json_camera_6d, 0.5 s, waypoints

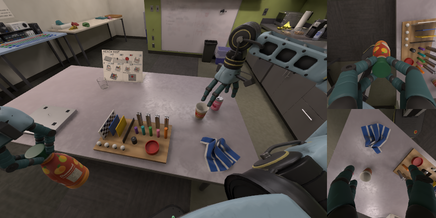R 234 -52 492, 0 71 70, -90 30 -31, 112, tips 19 -66 131, 19 66 131, -19 66 131, -19 -66 131. L -308 107 287, 0 71 70, 28 -67 68, 16, tips 19 16 130, 19 -16 130, -19 -13 130, -19 12 130. Base. Camera 1425, 0 -71 -71
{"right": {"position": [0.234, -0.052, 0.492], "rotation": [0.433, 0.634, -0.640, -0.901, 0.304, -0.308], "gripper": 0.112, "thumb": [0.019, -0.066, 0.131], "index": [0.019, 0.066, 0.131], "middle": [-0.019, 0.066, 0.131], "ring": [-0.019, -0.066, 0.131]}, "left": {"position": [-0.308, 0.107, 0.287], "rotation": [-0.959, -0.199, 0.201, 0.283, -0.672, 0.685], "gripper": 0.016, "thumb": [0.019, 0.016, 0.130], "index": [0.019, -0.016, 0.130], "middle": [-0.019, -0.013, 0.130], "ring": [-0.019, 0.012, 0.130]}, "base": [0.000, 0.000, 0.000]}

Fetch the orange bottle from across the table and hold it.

{"right": {"position": [0.235, -0.052, 0.492], "rotation": [0.434, 0.635, -0.639, -0.901, 0.305, -0.308], "gripper": 0.112, "thumb": [0.019, -0.066, 0.131], "index": [0.019, 0.066, 0.131], "middle": [-0.019, 0.066, 0.131], "ring": [-0.019, -0.066, 0.131]}, "left": {"position": [-0.307, 0.106, 0.285], "rotation": [-0.959, -0.200, 0.199, 0.283, -0.671, 0.685], "gripper": 0.000, "thumb": [0.017, -0.009, 0.117], "index": [0.023, 0.021, 0.104], "middle": [-0.014, 0.014, 0.114], "ring": [-0.014, -0.017, 0.112]}, "base": [0.000, 0.000, 0.000]}
